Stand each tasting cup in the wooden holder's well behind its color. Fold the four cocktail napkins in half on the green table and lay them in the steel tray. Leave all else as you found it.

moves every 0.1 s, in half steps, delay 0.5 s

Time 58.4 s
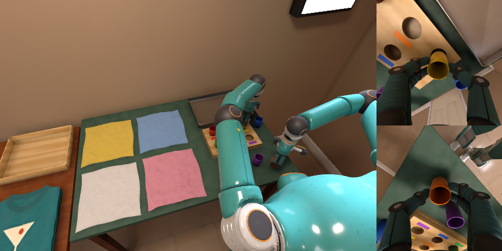C548 R597695372501600501451501413032t500475645i512525647m488524646e669627391 L570687425500600499550501587032t500524645i512475646m488476647e531618364

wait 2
L500500500
L500502500
L500506500
L500508500
L500510500
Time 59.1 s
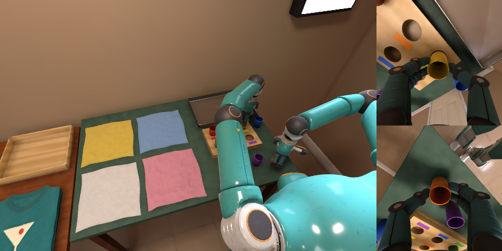C548 R597695372501600501451501413032t500475645i512525647m488524646e669627391 L570687425500600499550501587032t500524645i512475646m488476647e530619364

L500510500
L500512500
L500512500
L500512500
L500508500
L500504500
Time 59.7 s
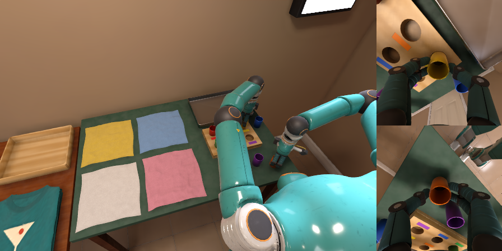C548 R597695372501600501451501413032t500475645i512525647m488524646e669627391 L570689425500600499550501587032t500524645i512475646m488476647e530620364

hold
hold
Lt500496499i500504499m500503499
Lt500501500i500500501m500501500
Lt500502500i500498500m500499500
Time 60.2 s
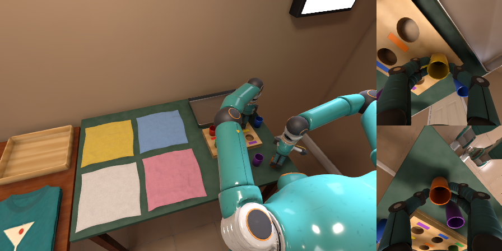C548 R597695372501600501451501413032t500475645i512525647m488524646e669627391 L570692425500600499550501587032t500524645i512475646m488476647e531621364

Lt500502500i500497500m500497500
Lt500503500i500496500m500496500
Lt500508500i500492500m500492500
Lt500512500i500489500m500488500
Lt500510500
Lm500494500
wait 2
Lt500501500
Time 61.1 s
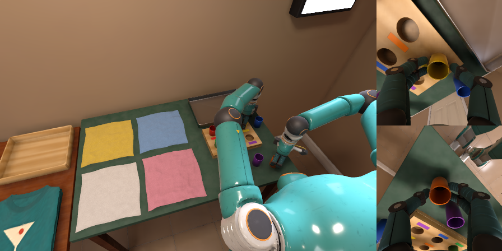C548 R597695372501600501451501413032t500475645i512525647m488524646e669627391 L570692425500600499550501587050t500534646i512467647m488467647e531621364

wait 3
L500502500
L500496500
L500486500
Rm500493498 L500472500
L500462500
L500454500
L500448500
L496450496
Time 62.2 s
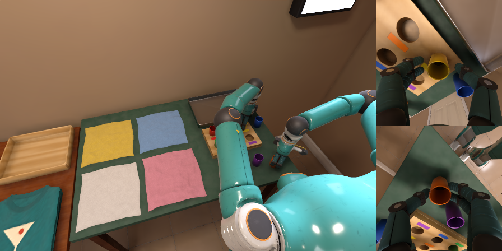C548 R597695372501600501451501413032t500475645i512525647m488524646e669627391 L570692425500600499550501587062t500540646i512462647m488461647e531621364

L487452491
R500494500 L474460480500494500500
R500484498 L457472468500486500500
R500470498 L440484460500480502500e421460475
R500456500 L429492453500478500500
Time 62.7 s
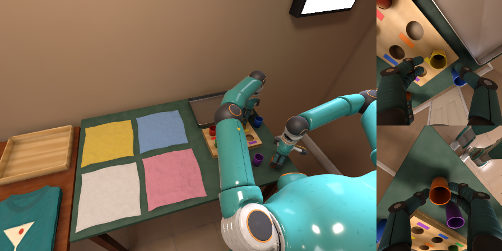C548 R597695372501600501451501413032t500475645i512525647m488524646e669627391 L570681426500600499550501587062t500540646i512462647m488461647e530616363

R500446500 L425496447500476500500
R498442498 L422498445500474500500
R496444502 L422498445500476500500
R493444507 L420498445498476500500
R478456520 L423498447498476500500
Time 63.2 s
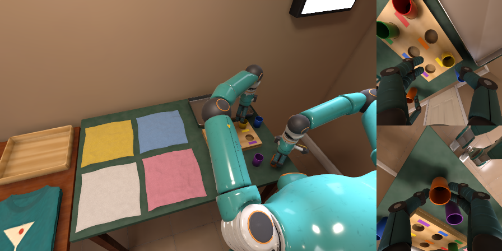C548 R597691372501600501451501413032t500475645i512525647m488524646e669624391 L558672418499600499540501592062t500540646i512462647m488461647e512605358

R459476538 L423498447500474502500
R447490551 L420496445500474502500e440480440
R441496558 L420496445500476500500
R440498560 L423496447500476500500
R439502558 L422500445498476500500
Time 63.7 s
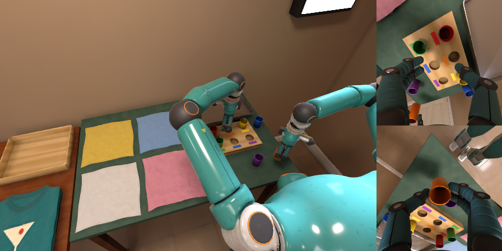C548 R596677372501600501451501413032t500475645i512525647m488524646e669617390 L540672405499600500520500598062t500540646i512462647m488461647e494600348

R439500558e444498505 L427496449498476500500
R439500558 L435496454500478500500
R441498558 L446498463500482502500
R441498558 L457498470500486502500
R441500560502498502500 L468500479498490500500
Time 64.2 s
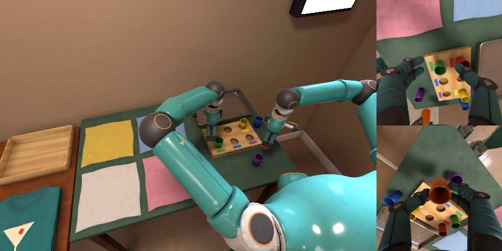C548 R583674385501600500451501413032t500475645i512525647m488524646e657617392 L518671391499600500497500600062t500540646i512462647m488461647e476597332

R440500560 L476500484498494500500
R439498558 L485500491500496500500
R441498556
R449504551
R458512542
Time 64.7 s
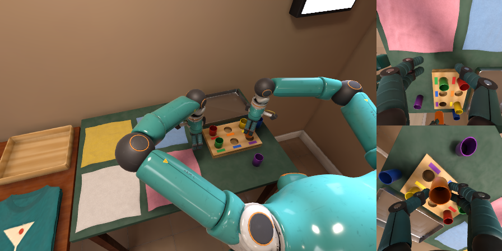C548 R566674403502600500451501413032t500475645i512525647m488524646e638618393 L501670379498600500477499597062t500540646i512462647m488461647e465597315

R471522529 L500498500
R485532515
R497538506e496514498
R500540502e502514502
R500534502
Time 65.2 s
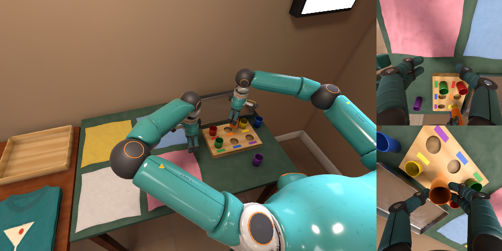C548 R552674416502600500452501412032t500475645i512525647m488524646e622620390 L499670377499600500475500597062t500540646i512462647m488461647e464598314

R500530500
R500514500 L500500500
R500506500
hold
hold
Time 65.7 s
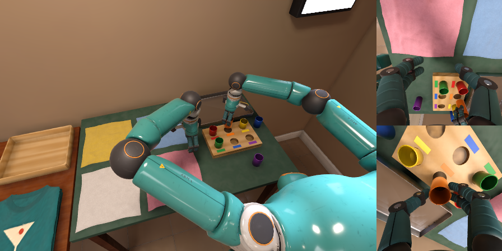C548 R548682421501600501452501412032t500475645i512525647m488524646e616623388 L499670377499600500475500597062t500540646i512462647m488461647e464597313

R502502498
R506506497
R508506497
R506506497
hold
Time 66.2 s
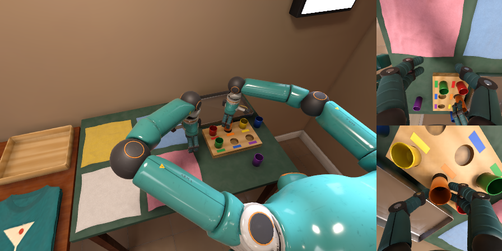C548 R549687421501600501452501412032t500475645i512525647m488524646e616626388 L499670377499600500475500597062t500540646i512462647m488461647e464598313

hold
hold
R502500500
R502502500
R500504500
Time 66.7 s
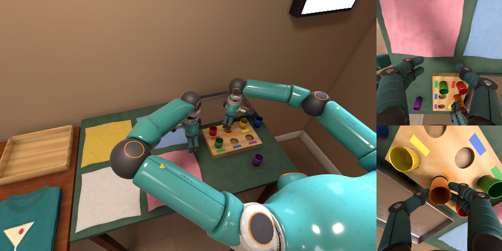C548 R550688420501600501452501412032t500475645i512525647m488524646e618627389 L499670377499600500475500597062t500540646i512462647m488461647e464598314

R500504500
R500506500
R500508500
R500510500
R500510500
R500512500
